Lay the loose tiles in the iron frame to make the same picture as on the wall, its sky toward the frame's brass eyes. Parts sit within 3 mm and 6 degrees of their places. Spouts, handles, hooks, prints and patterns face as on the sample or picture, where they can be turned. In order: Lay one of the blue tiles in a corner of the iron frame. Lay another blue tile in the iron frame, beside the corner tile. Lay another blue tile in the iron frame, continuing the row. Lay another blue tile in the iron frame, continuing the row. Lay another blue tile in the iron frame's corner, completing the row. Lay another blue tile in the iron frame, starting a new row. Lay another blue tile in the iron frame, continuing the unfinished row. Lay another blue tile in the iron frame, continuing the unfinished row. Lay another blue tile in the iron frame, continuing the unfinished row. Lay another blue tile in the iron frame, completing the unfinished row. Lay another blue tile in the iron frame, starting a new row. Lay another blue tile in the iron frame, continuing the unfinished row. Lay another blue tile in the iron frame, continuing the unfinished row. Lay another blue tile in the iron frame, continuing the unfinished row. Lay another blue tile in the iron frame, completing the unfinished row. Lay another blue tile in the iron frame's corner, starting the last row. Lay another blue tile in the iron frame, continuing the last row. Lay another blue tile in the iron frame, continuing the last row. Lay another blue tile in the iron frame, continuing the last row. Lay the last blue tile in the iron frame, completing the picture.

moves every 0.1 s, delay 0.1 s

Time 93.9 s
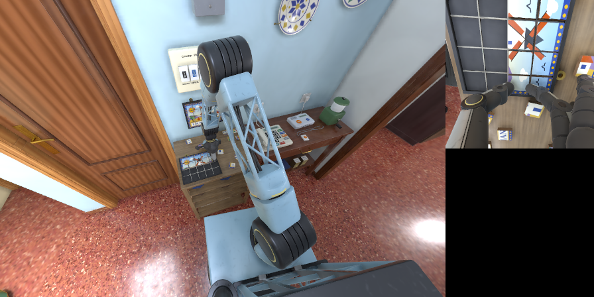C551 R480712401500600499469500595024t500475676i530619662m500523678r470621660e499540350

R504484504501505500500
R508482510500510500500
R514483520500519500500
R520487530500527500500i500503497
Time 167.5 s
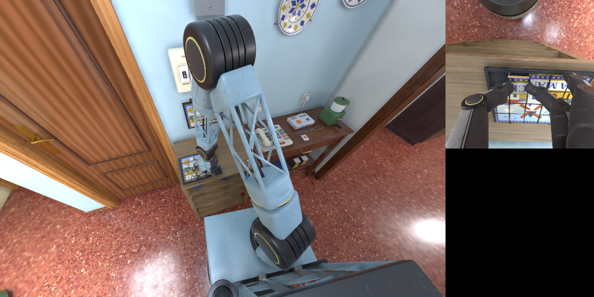C551 R476709371495599513405500469021t500476676i530594676m500521678r470594676e496528334

R498511500
R499508500
R500505500t500504499i500508496m500493498r500508497
R501503500t500500499i500517491m500499499r500516491
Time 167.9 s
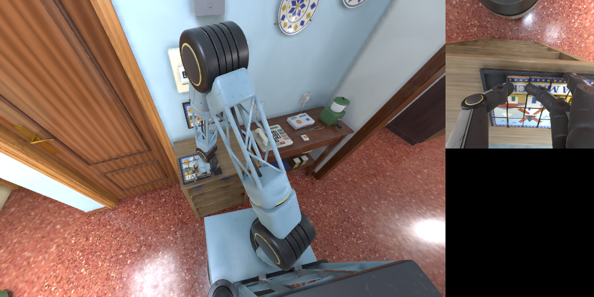C551 R476711371495599513405500468021t500476676i530595676m500521678r470596676e493531336

Rt500498500i500525484m500503500r500522487
R500500500t500497500i500518489m500504500r500520487
R500496500i500514490r500513491
R501490500i500508493r500510492
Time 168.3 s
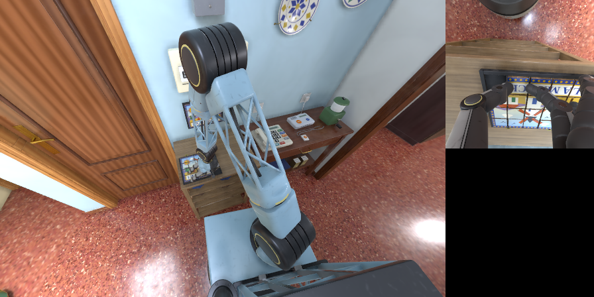C551 R476711371495599513405500468026t500474676i530620661m500523678r470619662e493531336

R507484502
R516481505i500503497
R529483510498500499500e532487501
R541486515e538489506
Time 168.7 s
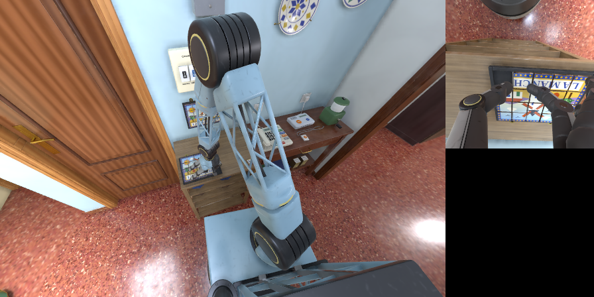C551 R482705373496599513405500468028t500474676i530625657m500525678r470625657e502526334

R552491519497499499500e542493511
R559494521497499499500e543496513
R562497521496499499500e540499514
R561499521496499499500e537501514
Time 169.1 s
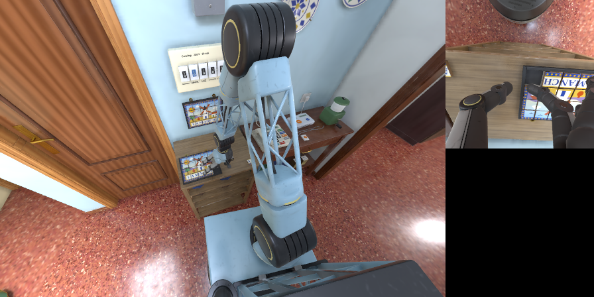C551 R504702381497600508406500467028t500474676i530625656m500525678r470625657e519523339

R561500521497499498500
R561500522497499498500
R562501522497499498500
R562503522497500499500
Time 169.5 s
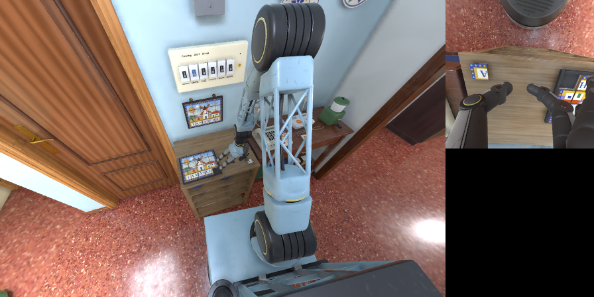C551 R529702389499600503406500466028t500474676i530625657m500525678r470625657e535525345

R554507518497500499500
R542510514
R526512510499499498500
R514512505
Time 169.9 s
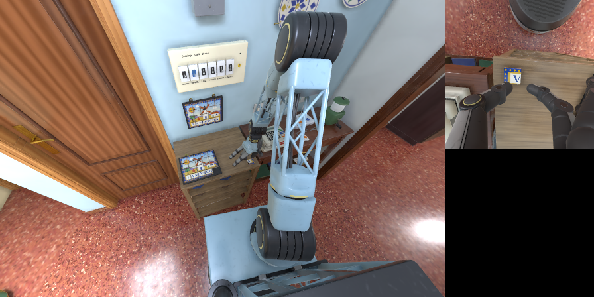C551 R546705395499600500406499465028t500473676i530625657m500525678r470625657e547529350

R506509503500500499500
hold
R500501500
hold
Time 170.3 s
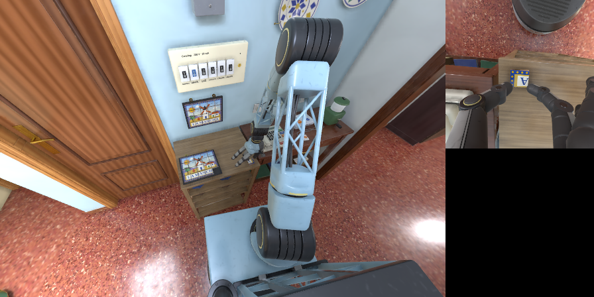C551 R548708396500600500406500465028t500473676i530625657m500525678r470625657e548531352

hold
hold
R501510498500501500500
R502519496
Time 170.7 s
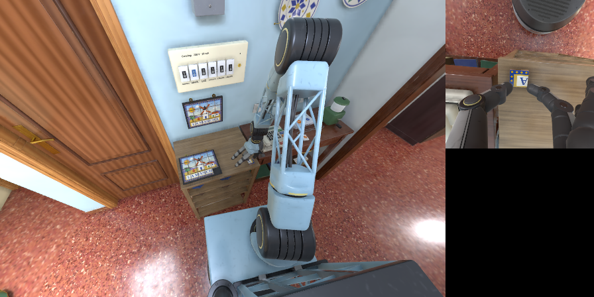C551 R548709396500600500406500466028t500473676i530625657m500525678r470625657e547532353

R501519496500501500500
R501511499t500501500m500499500
R500504500t500505500m500495500
R500503500
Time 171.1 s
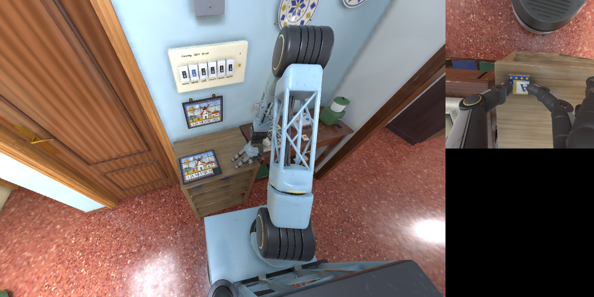C551 R548714395500600500406500466026t500475676i530625657m500524678r470625657e548535357

hold
Rt500505500m500494500
Rt500506500
Rm500493499
Rt500507499m500492499
hold
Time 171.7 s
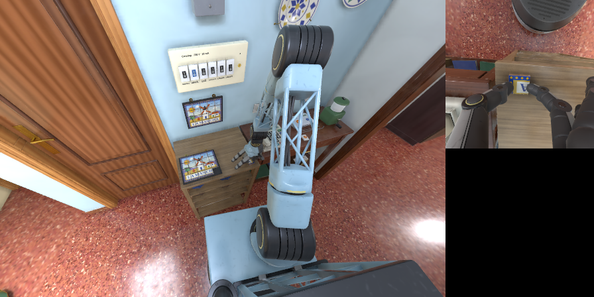C551 R548714395500600501406501466025t500476677i530625657m500524679r470625657e547535357

hold
R500504500t500505498i500499501m500492497r500499501
Rt500507497i500495504m500487495r500494505
Rt500510497i500493506m500484494r500493506
R500503500i500492506r500493506
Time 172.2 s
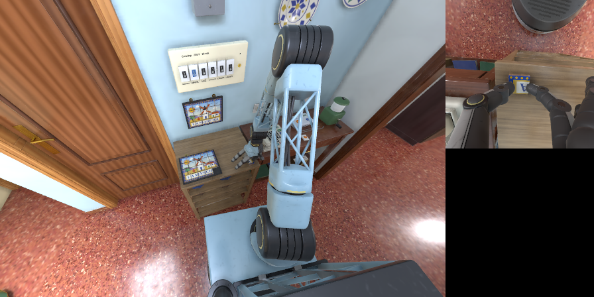C551 R548714395500600500406501466021t500478676i530622659m500522679r470622659e547535357

R500502500t500510497i500492506r500492506
Ri500492506r500492506
R500500500i500492505r500492506
R500497500i500492505r500492505
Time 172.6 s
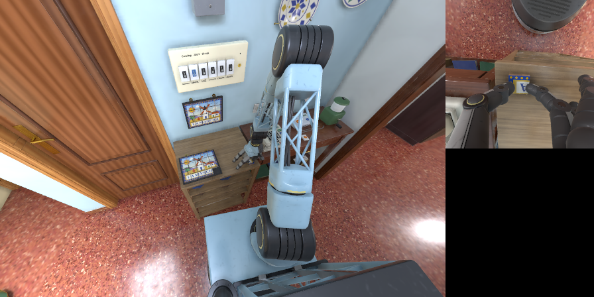C551 R548714395500600500406501466021t500478676i530613666m500522679r470613666e547535356

R499492500i500492505r500492505
R493483498i500492504r500492505e493488488
R485477495i500493504r500492504e486482482
R470477491i500493504
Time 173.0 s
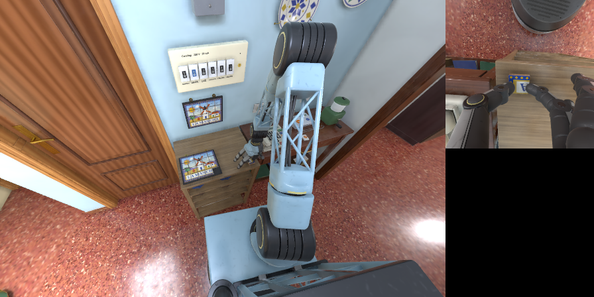C551 R546709394500600500406500466021t500478676i530603671m500522679r470604672e545531352

R457481487500501500500
R445486483i500495503r500496502
R438491481
R434496480499501500500
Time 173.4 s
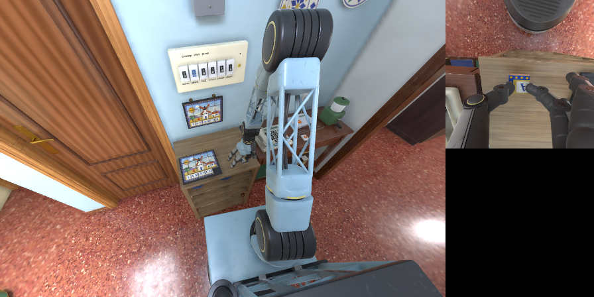C551 R529702389500600501405500467021t500478676i530597675m500522679r470598675e531525345

R434500480i500498501r500498501
R435502481e454502488
R438504482e456504488
R448507485e463506492
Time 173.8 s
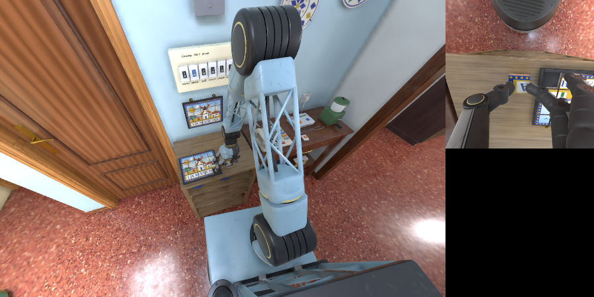C551 R502702381501600500405501468021t500478676i530595676m500522679r470595676e512526340

R462509489500501501500
R478510493
R488509496
R495507498
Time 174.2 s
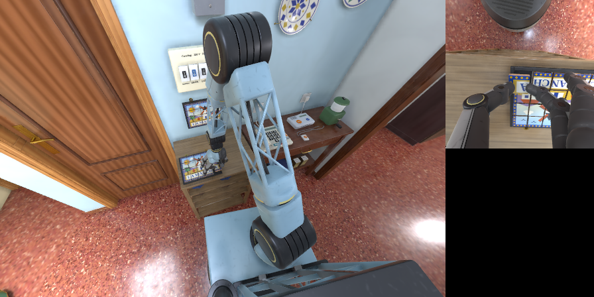C551 R488706377500600500405500469021t500478676i530595676m500522679r470595676e504528339

hold
hold
hold
R500500500
